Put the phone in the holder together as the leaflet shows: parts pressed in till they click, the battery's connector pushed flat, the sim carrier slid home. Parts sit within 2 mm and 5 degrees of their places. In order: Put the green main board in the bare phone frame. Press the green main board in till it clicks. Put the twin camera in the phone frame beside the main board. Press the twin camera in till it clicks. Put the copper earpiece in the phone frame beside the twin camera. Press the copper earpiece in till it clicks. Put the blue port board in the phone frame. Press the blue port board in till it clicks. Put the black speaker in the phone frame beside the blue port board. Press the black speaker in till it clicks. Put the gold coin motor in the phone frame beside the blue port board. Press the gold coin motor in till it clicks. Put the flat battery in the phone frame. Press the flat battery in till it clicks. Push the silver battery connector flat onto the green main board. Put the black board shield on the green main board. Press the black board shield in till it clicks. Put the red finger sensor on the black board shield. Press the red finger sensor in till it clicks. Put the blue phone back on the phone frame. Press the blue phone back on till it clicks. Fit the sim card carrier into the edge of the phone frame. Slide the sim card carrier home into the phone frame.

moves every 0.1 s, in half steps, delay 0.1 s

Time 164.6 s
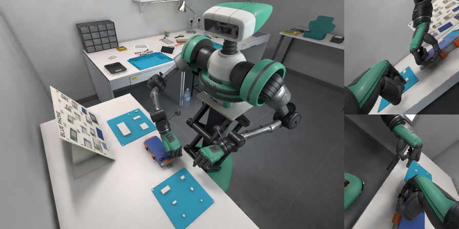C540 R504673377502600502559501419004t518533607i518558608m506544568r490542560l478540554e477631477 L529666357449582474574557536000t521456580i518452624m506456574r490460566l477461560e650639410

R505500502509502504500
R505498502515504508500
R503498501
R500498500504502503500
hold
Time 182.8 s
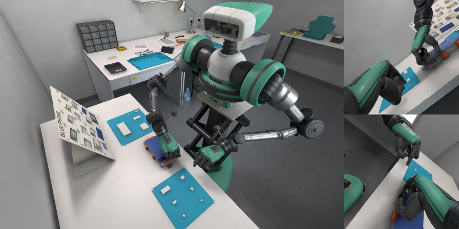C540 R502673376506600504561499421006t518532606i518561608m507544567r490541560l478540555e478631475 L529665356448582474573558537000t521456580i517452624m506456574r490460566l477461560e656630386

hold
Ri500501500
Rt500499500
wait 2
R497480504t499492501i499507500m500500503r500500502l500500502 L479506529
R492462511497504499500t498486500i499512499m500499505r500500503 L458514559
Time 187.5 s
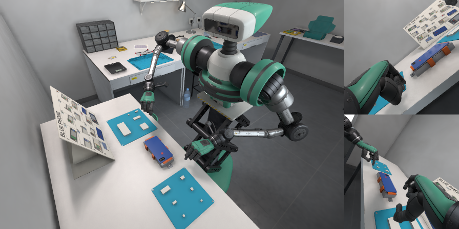C540 R471652427501587450500450413029t516517607i516577608m507543574r490540566l478539559e486588546 L520668367448582474573558536000t521456580i517452625m506456574r490460566l477461560e648640392

hold
hold
hold
hold
hold
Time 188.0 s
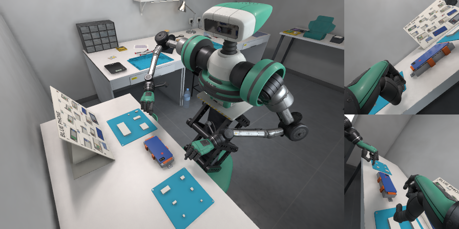C540 R471652427501587450500450413029t516517607i516577608m507543574r490540566l478539559e486588546 L520668367448582474573558536000t521456580i517452625m506456574r490460566l477461560e648640392

done
